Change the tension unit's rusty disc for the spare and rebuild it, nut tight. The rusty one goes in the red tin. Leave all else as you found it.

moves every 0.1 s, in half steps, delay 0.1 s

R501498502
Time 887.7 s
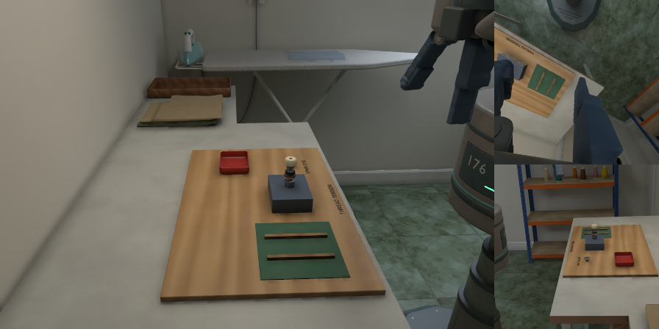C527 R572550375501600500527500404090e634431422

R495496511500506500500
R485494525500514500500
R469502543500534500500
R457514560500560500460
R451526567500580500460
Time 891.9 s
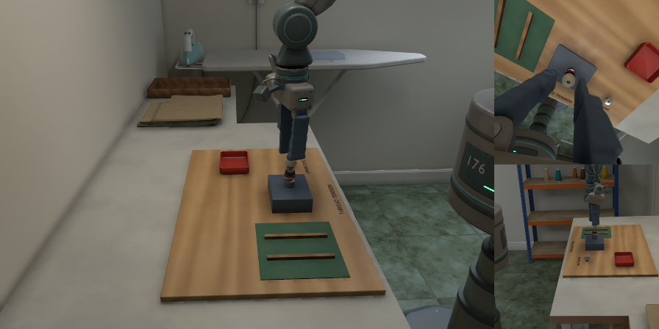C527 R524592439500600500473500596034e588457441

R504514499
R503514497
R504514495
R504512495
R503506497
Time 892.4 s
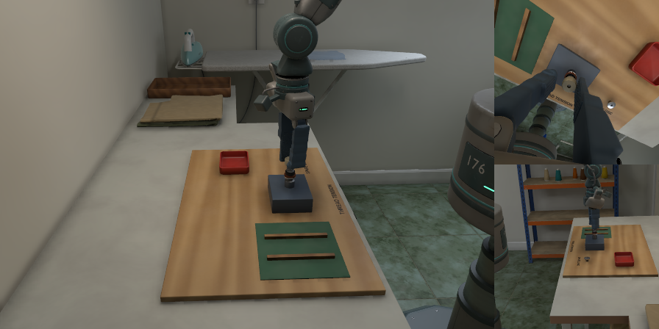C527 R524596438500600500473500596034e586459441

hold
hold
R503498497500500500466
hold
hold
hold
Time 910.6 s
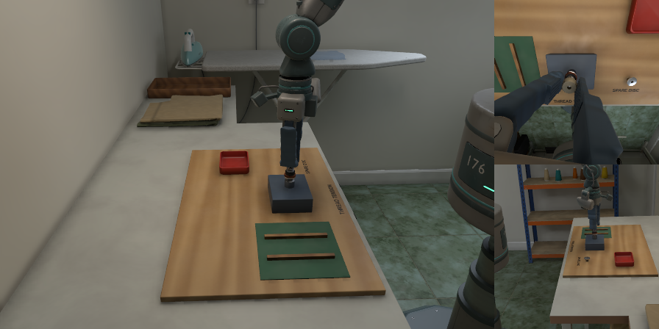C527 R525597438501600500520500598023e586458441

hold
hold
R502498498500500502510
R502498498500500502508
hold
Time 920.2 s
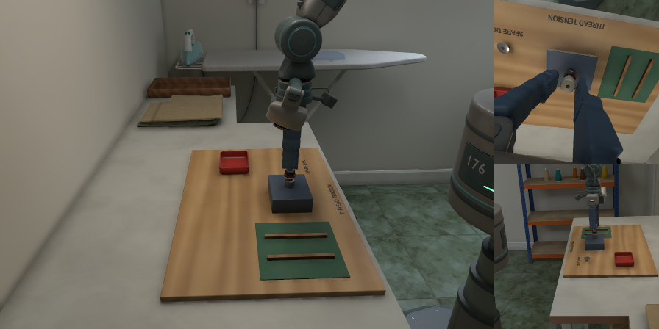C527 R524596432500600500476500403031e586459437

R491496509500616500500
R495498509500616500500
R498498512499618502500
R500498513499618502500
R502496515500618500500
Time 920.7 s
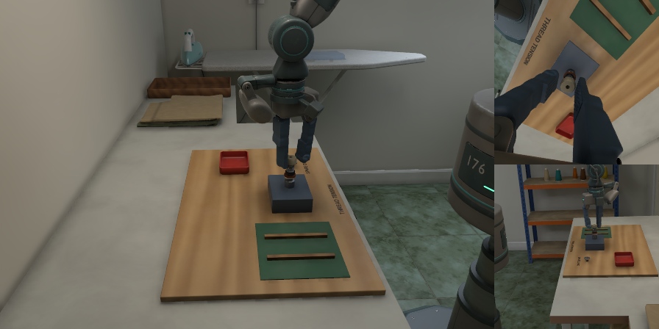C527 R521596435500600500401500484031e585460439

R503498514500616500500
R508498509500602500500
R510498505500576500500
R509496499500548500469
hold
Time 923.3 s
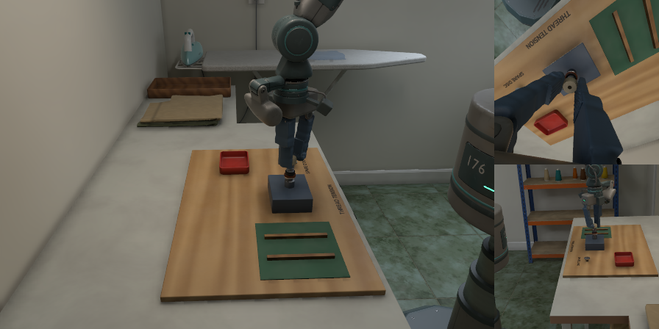C527 R523596433500600500440500420022e586459438

R512496497502388499500
R513496500502388499500
R512496502502390500500
R512496505502390500500
R510496507502390501500
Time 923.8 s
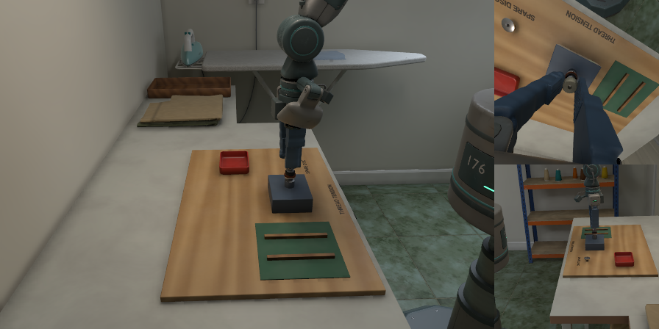C527 R526596433500600499527499404022e587458438

R509496509502390501500
R508496509502390501500
R506496511504392502500
R504494512504392503500
R501494512502392501500
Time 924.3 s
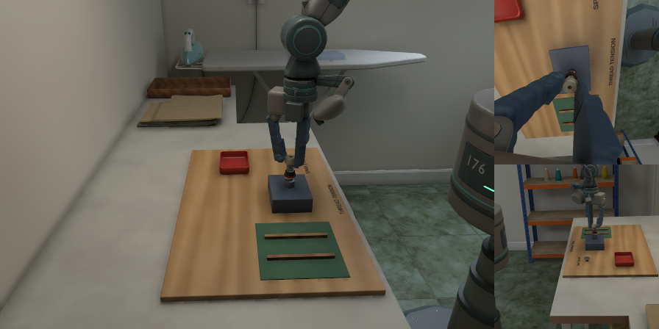C527 R528596435500600500598500481022e588457439

R501496512502392500500
R499498510502392500500
R497498510502392501500
R493496508500390500500
R494496508500394500500
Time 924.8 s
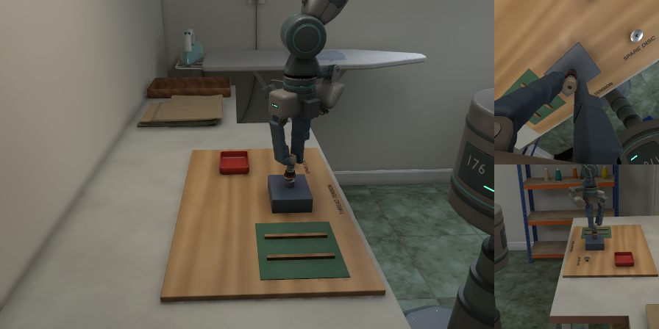C527 R527596437500600500577500564022e588457440

R494498505501412502500
R496498502501436502500
R498498501503466501500
hold
R502498500500498500500
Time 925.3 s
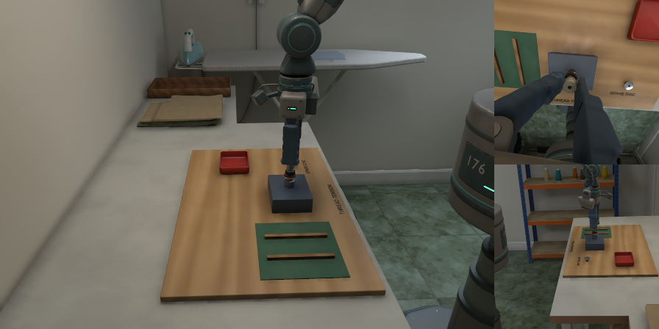C527 R525596438500600500518500598022e587458441

hold
hold
R502486500
R504472499500504500500
R507462491500514500500
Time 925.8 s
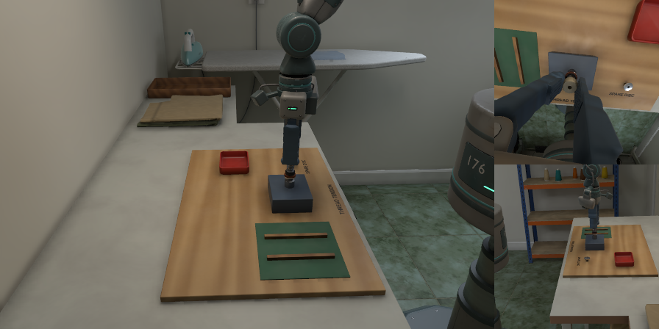C527 R525594438500600500518500598022e588456441

R508464478500530500500
R514480458500558500500
R518496445500580500500
R518510445500592500500
R516516450497596499500
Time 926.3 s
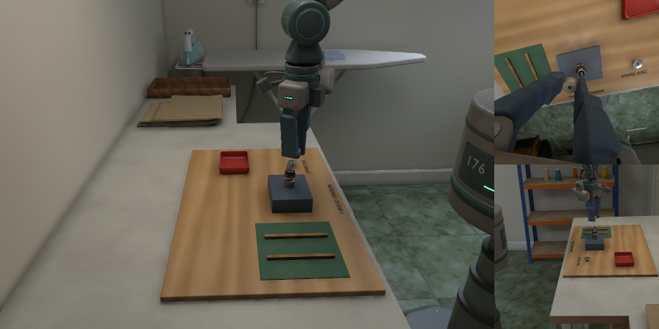C527 R527589431500600500554500584022e591453437

R515520457497598500500
R513520460497598500500
R514520460500598500500
R514520462500598500500
R512522463498598500500
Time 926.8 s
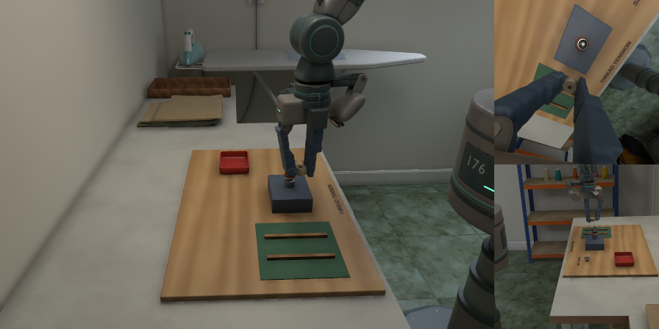C527 R531595418500600501600500502022e590456429

R512524465498598500500
R512524464498598500500
R512526462498598501500
R514528459498598501500
R515534461499596501500
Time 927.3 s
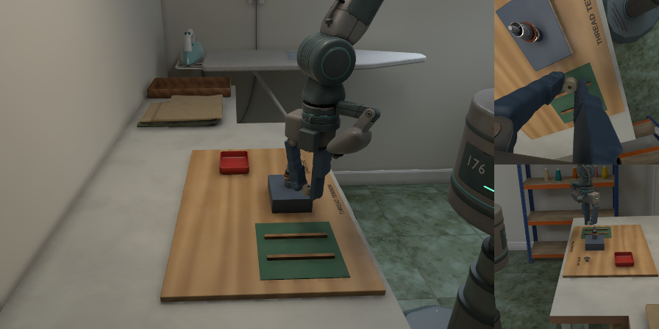C527 R534602410500600500571500430022e588460424

R514538459499590502500
R513542459498580499500
R511540468498550499500
R509534479
R505518490
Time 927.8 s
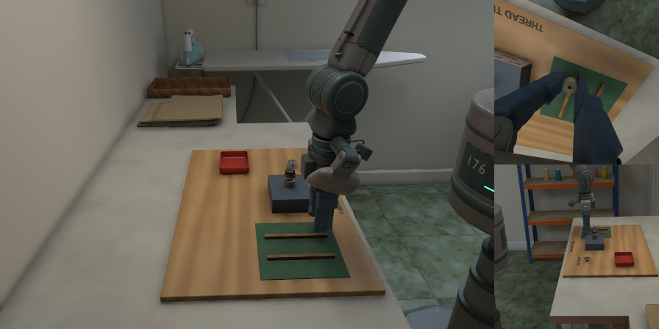C527 R537613399500600500505500400022e584468415

R502504498500500500500
hold
hold
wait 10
R498502504
R498504504
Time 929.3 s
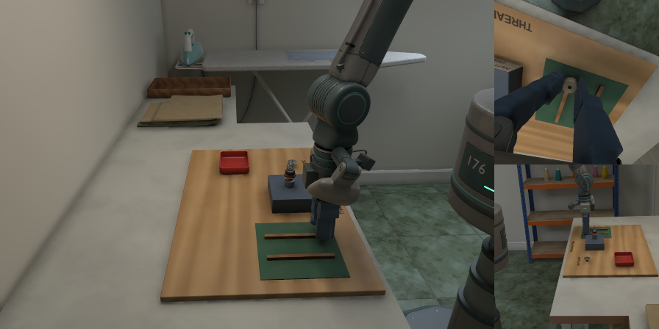C527 R537615398500600500505500400022e583469415

R498506504
R500506502
hold
hold
R502498500
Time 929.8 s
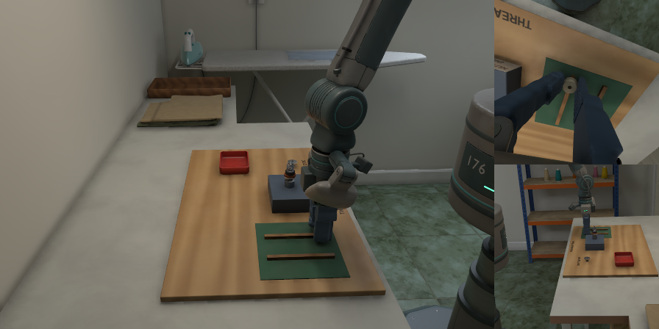C527 R536617398500600500505500400022e582470415

hold
hold
R502500500
hold
hold
R502502500500500500510
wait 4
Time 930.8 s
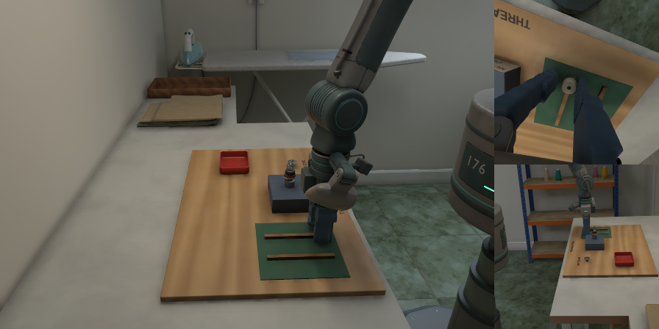C527 R536618398500600500505500400032e582471415

R502496502
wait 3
R502482498
R502466498500504502500
R502448500498518504500
R500434504496536506500
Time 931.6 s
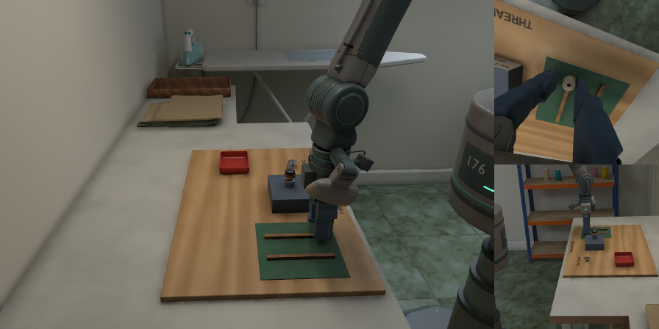C527 R536613398499600500503500400032e585466416

R496422510494560508500
R495416514493578509495
R494418520489588508500
R492424524487592509500
R490432527485594509500
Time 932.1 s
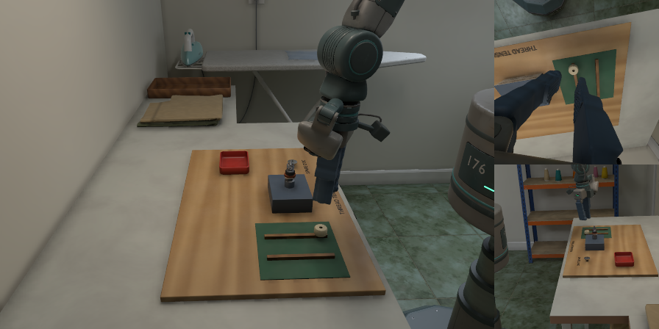C527 R535593401490599496443491418027e597451423

R488438529482594510500
R487444533481594508500
R487448538480594508500
R485454541477592507500
R484458544475592509500
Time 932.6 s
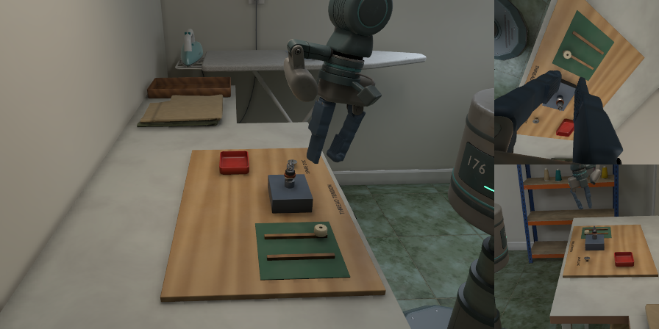C527 R531578410478597494403477492027e606442430

R482466551475592511500
R482472557472588514500
R475486566472572527500
R469504580473560537500
R470532578470560539500
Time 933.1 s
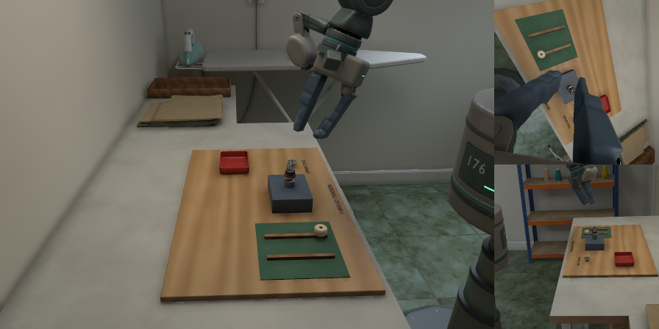C527 R525572425457590494430471566027e610439438

R475556566464564532500
R485574547462558521500
R492576528469544512500
R499564513482524505500
R501546504
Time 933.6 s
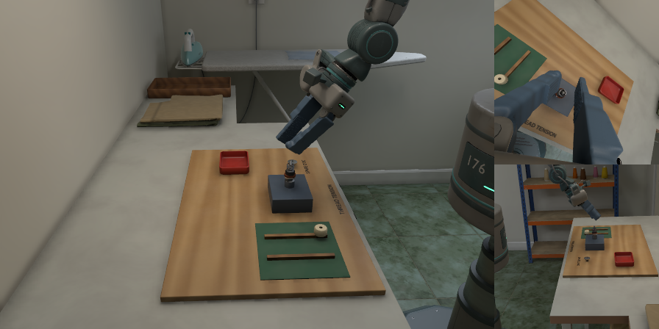C527 R520587438437578496473484595027e597448441

R502522501
hold
hold
R503498499500500500500
R503498499
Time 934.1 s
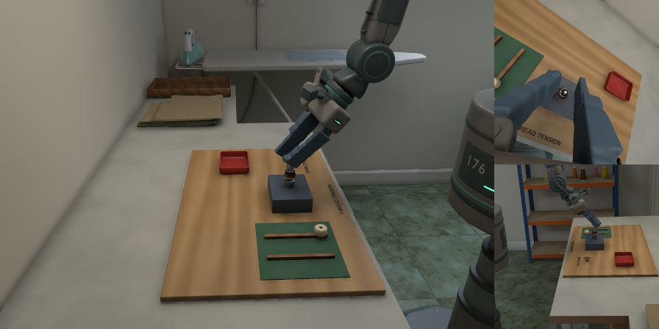C527 R520593438437577496477486596027e592453441

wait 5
R505494497
R508492496
R508500496
R505510497
R503516499
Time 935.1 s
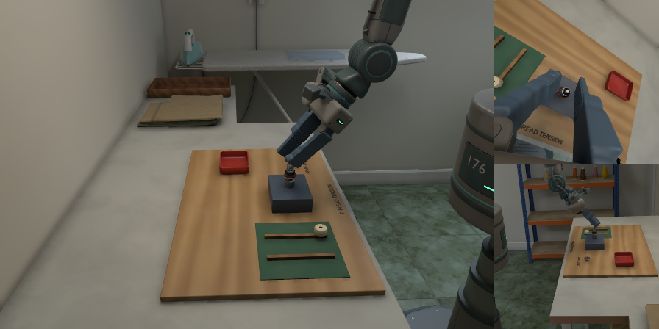C527 R521594438437577496477486596027e591453441

R501514498
R503512497
R504512495
hold
hold
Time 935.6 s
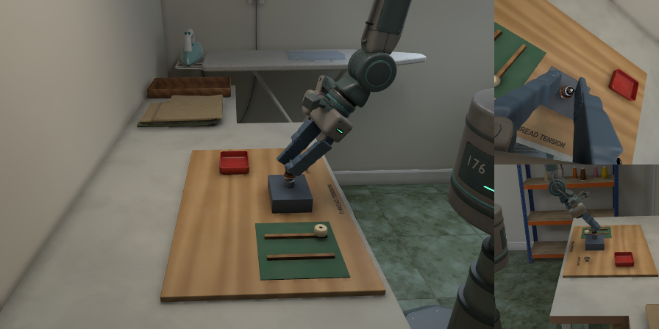C527 R521598437437577496477486596027e588456440

hold
R503498499500500500485
R503498499
hold
hold
R502496501500500500496
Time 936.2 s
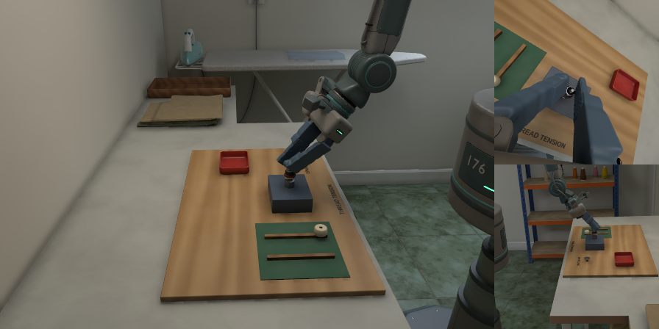C527 R521598437437577496477486596015e588456440

hold
hold
R503498499
hold
hold
hold
R503498499
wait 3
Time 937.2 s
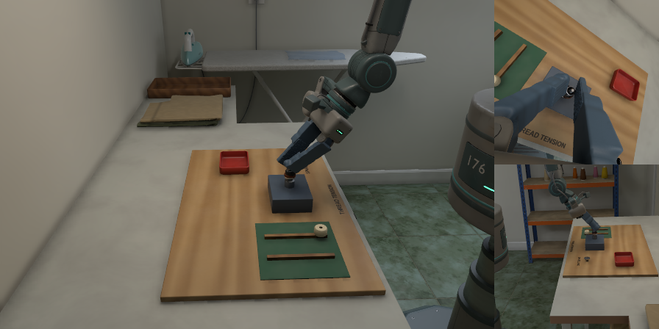C527 R521598437437577496477486596014e589456440

R503488499
R503478499
R503470499
R503468499
R502468501
R503470499
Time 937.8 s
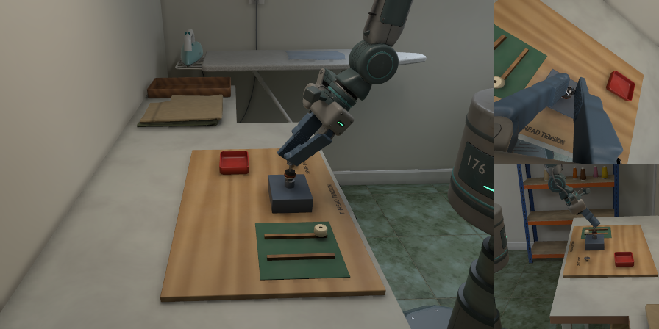C527 R521592437437577496477486596014e594451440

R500478487500498500500
R499490470500494500500
R495516450500490500500
R490540435499488502500
R487560428499486502500
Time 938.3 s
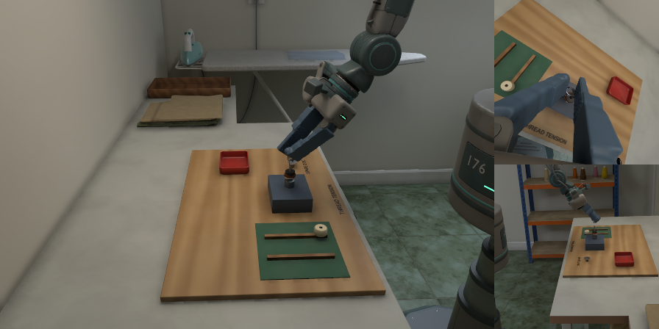C527 R520591429437578493472486595014e592453436

R491568428500486500500
R492572434500486500500
R494568445499488502500
R499556464
R500538482
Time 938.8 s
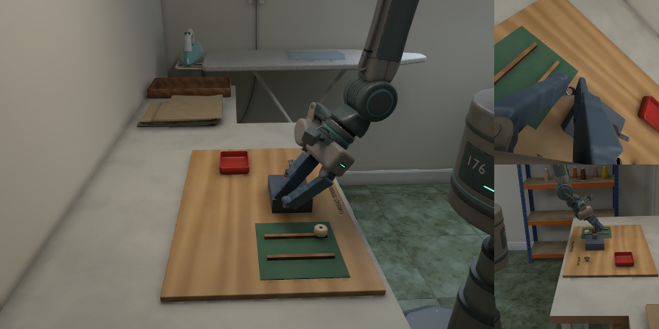C527 R517610413438577487462485591014e580469426

R501516494500498500500
hold
R504498502
hold
hold
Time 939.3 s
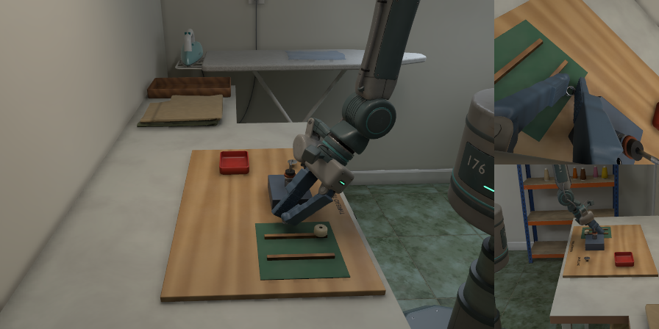C527 R517613411438577486461485591014e579471425

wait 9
R499502502
R498508504500500500510
R499506502500500500507
hold
hold
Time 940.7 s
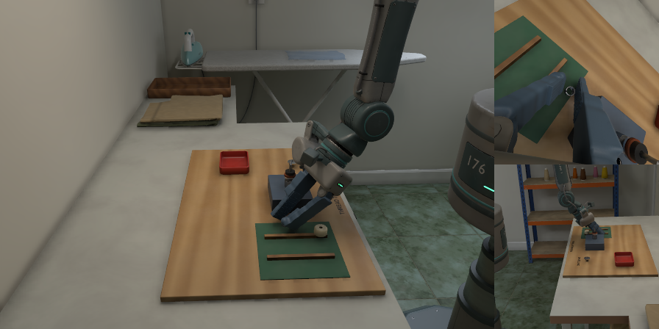C527 R516615412438577486461485591024e578472425

hold
R502498501
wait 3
R501486503
R500470504
R502452510500502500500
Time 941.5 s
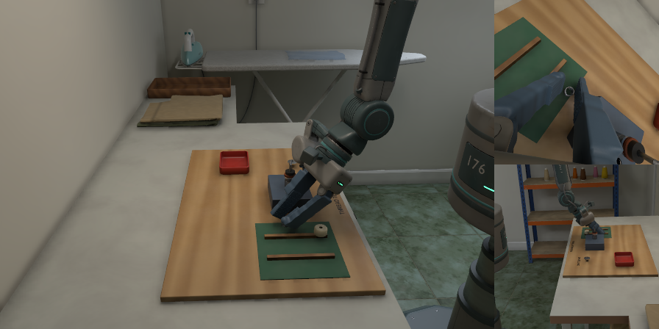C527 R516612412438577486461485591021e579470426

R504438518500504500511
R507424530500504500500
R509416545502506501500
R513418560502510501500
R514428569502512501500
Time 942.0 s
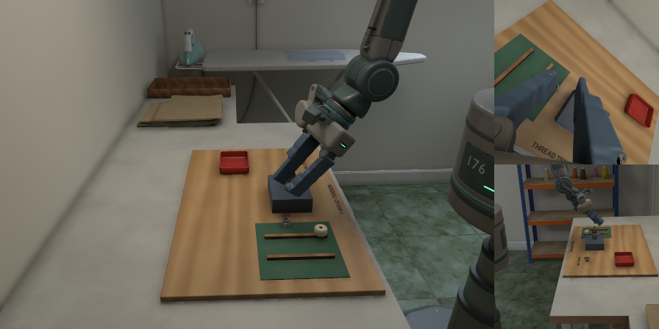C527 R518595420437577489465485592032e588457431

R513450574502512501500
R511474572502512501500
R509510558502510501500
R507540539502508501500
R506548519
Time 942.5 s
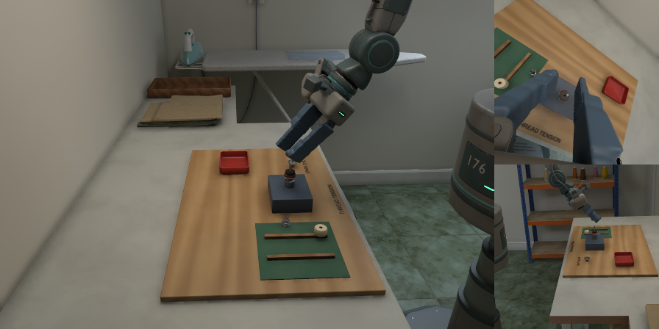C527 R520589437436577496474484595032e595449440

R504536508
R504516501
hold
hold
hold
hold
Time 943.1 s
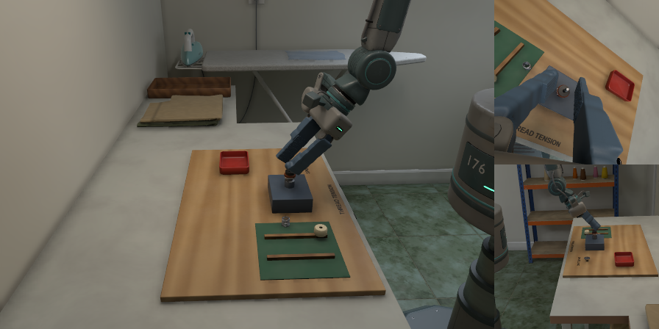C527 R521596438436577497476483596032e589455441

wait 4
R503504499
R503510497
R503514497
R501512496
R502510494
